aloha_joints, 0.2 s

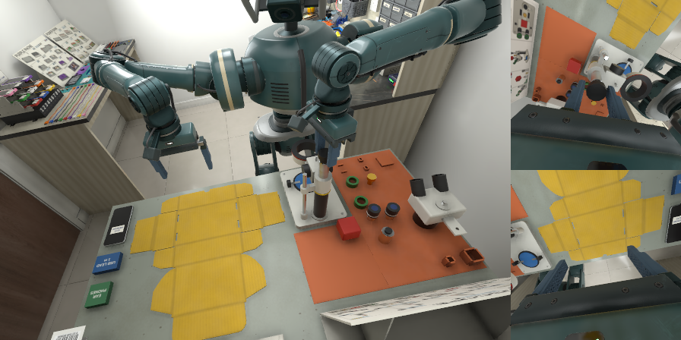R joints 1 109 15 123 -65 93 -144, 320 -358 246, 0 0 -100, 0 -100 0, 110. L joints 121 11 -98 92 -60 88 0, 395 -18 269, 0 0 -100, -98 -21 0, 39. Torso joints 403. Base. Camera 775 -187 667, -69 0 -73, 15 98 -14
[2.105, 0.200, -1.716, 1.612, -1.045, 1.529, -0.001, 0.36, 0.015, 1.902, 0.269, 2.151, -1.139, 1.615, -2.510, 1.00, 0.403, 0.000, 0.000, 0.000]

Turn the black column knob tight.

[2.175, 0.187, -1.796, 1.609, -0.975, 1.470, 0.470, 0.36, 0.014, 1.904, 0.271, 2.149, -1.137, 1.615, -2.510, 1.00, 0.402, 0.000, 0.000, 0.000]
